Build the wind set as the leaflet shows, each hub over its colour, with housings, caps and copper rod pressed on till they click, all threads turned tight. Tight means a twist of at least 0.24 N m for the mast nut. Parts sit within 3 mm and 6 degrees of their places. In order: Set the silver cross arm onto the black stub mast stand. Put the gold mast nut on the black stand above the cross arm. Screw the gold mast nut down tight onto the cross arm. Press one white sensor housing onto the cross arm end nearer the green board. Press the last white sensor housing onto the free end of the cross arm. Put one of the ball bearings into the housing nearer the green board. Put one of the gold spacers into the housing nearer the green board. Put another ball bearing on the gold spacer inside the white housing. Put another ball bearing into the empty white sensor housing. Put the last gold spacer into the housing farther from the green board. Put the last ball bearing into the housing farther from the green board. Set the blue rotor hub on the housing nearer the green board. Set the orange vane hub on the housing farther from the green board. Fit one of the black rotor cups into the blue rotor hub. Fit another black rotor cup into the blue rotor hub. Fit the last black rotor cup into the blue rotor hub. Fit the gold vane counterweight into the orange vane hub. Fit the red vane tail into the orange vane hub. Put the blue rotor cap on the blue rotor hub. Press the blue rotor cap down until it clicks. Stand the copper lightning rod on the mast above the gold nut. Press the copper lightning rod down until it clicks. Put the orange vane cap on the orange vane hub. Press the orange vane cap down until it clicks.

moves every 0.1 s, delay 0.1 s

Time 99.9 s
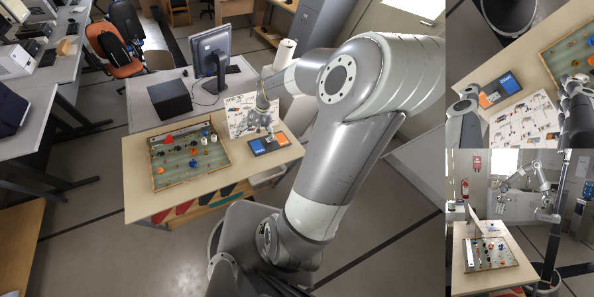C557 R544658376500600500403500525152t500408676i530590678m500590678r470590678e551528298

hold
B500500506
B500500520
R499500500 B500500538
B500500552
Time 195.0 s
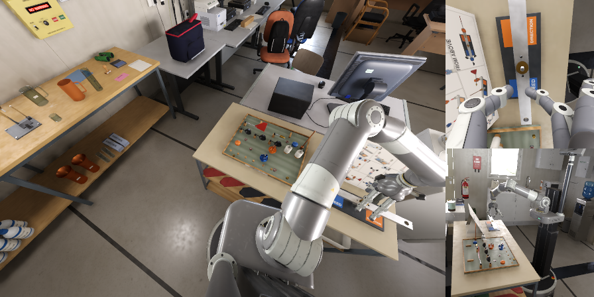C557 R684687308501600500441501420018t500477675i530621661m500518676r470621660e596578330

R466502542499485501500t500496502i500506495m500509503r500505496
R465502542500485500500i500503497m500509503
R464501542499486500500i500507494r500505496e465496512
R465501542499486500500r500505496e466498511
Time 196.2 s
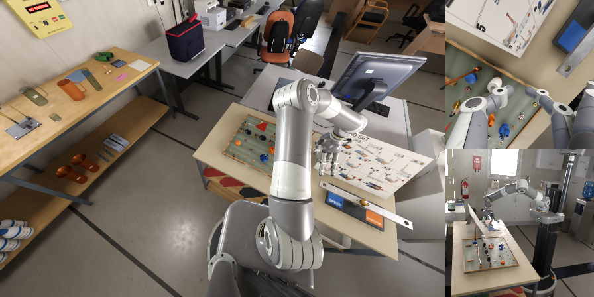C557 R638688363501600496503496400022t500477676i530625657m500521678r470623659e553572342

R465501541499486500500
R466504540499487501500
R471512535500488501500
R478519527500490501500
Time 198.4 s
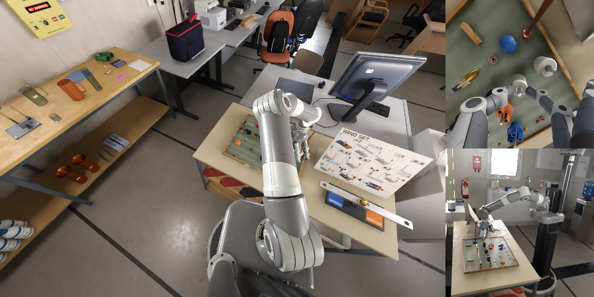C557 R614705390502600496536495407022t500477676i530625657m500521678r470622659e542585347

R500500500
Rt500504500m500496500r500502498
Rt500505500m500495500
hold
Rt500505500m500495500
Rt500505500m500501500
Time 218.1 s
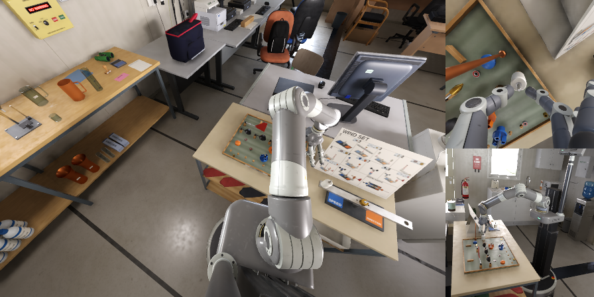C557 R630702381502600495536495407022t500476676i530625657m500521678r470622659e554581345

R500509500500500500500
hold
R500502500
hold
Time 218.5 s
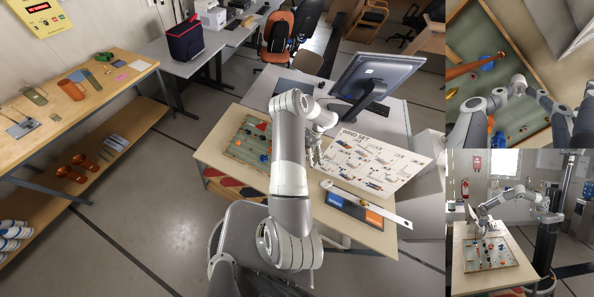C557 R630706381502600495536495407022t500476676i530625657m500521678r470622659e554584346

hold
Rt500504500m500496500r500502498
Rt500505500m500495500
Rt500505500m500495500
Rt500505500m500495500r500503497
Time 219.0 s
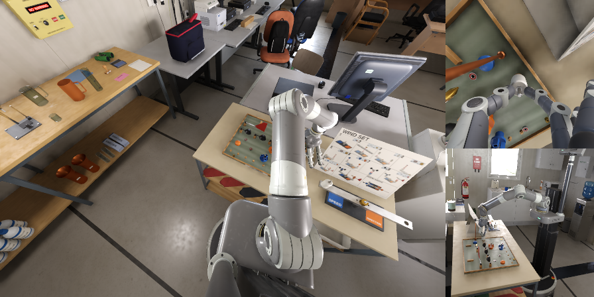C557 R630706381502600495536495407016t500479676i530625657m500518678r470621660e554584346

Rt500505500m500500499
Rt500505500
Rt500503499i500499501m500493498
Rt500504498i500497503m500491498r500501499
R500500499t500503498i500496503r500500499
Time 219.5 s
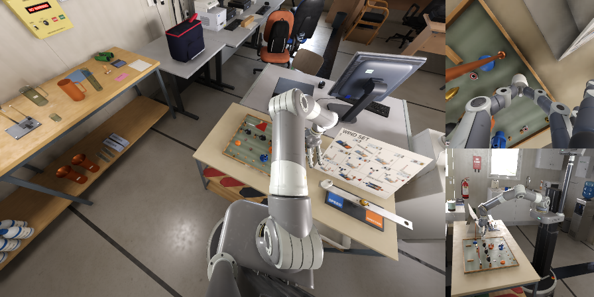C557 R630706381502600495536495407008t500484676i530625657m500515677r470621661e554584346

Ri500496503r500499500
Ri500497502m500495498
Rt500504498i500494504m500494497r500502498
Rt500506498i500494505m500492497r500503497
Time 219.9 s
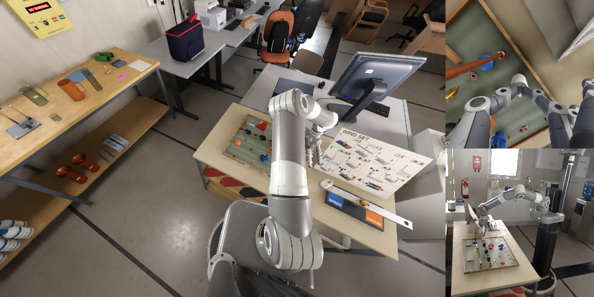C557 R630706381502600495536495407007t500483675i530620661m500513677r470615665e554584346

Ri500494504m500491497r500503497
Ri500495504m500492497r500503497
R500499500i500496503r500504497
R500495500t500504498i500499501m500495498r500505496e496500500
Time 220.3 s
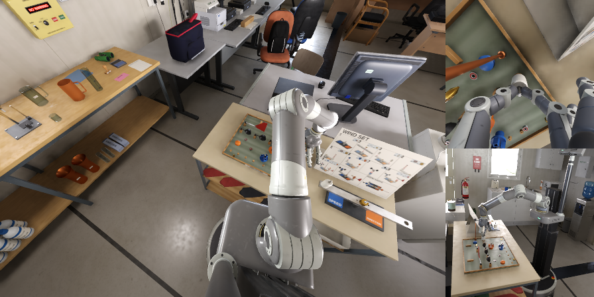C557 R630706381502600496536495407005t500484675i530613666m500512677r470612668e554584346

R501488499i500501499r500506495
R503475496t500505498i500501499m500493497
R508465492t500506498i500499500m500492497r500504497
R517466482500499500500t500506498i500498501m500491496
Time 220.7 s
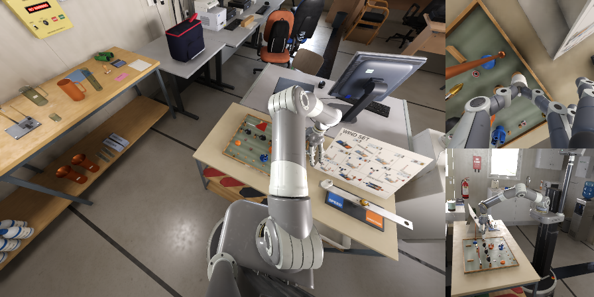C557 R631698380502600496536495407004t500484675i530612666m500512677r470613667e553581345

R526473471t500507498i500498502m500490496r500503498
R532479465500499500500i500498502m500489495r500501499
R534484463t500508497i500497502m500487495r500499500
R534488462500498500500i500496502m500486494r500499501
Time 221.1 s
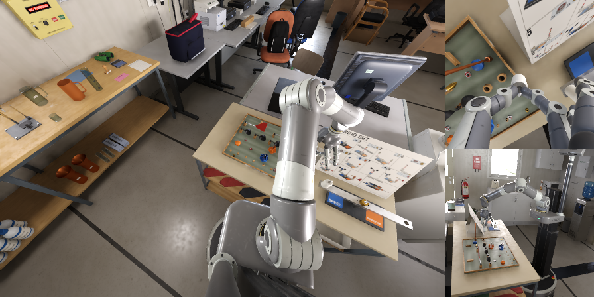C557 R643687367502600496538495408003t500485675i530610668m500512677r470615665e558571340

R534490463t500509496i500496502m500485493r500496503
R535492462499499500500t500510496i500497502m500484493r500494504
R535494461499499500500t500511495i500497502m500483492r500497502
R535496461t500512495i500496502m500482492
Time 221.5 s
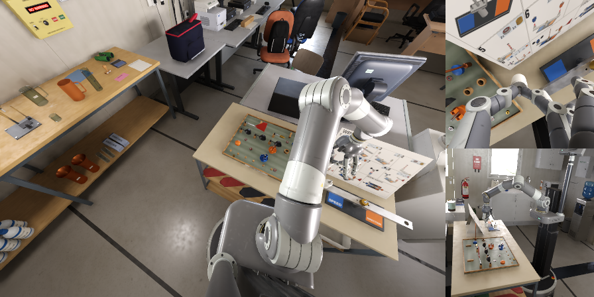C557 R658683350502600495540495408003t500485675i530606671m500511677r470608670e570567336

R535495462500498500500i500496502m500481491r500504497e529501490
R535495462t500513494i500496502m500480490
R535495462500499500500t500514494i500496502m500479490r500503498
R535496461500499500500i500496502m500478489r500503498
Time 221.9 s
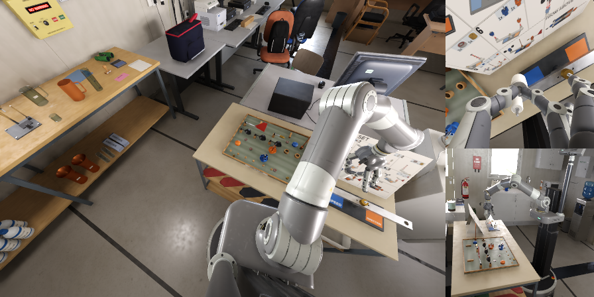C557 R674681333502600496542495409002t500486675i530601673m500511677r470606671e583567330

R535495461500498499500t500515494i500496502m500477489r500502498
R534495461
R535495462500499499500i500497502r500501499
R535496461500498500500
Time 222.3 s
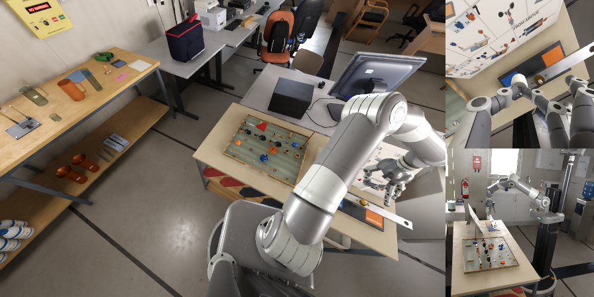C557 R689679316502600496544495410002t500486675i530597675m500511677r470604673e597568323

R535497461
R535500461500499499500
R535502462500499499500
R535502462500498499500
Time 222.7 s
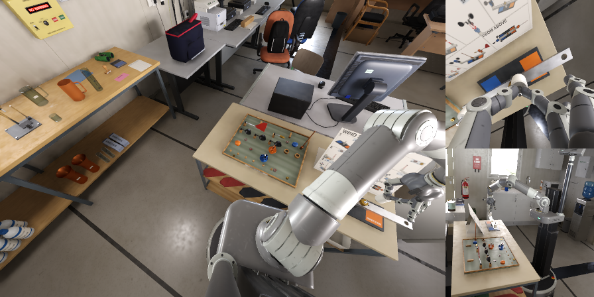C557 R705679299502600496546495411002t500486675i530595676m500511677r470603673e611572313

R535503461
R535504461500499500500
R534505462500499500500
R529511468500499499500
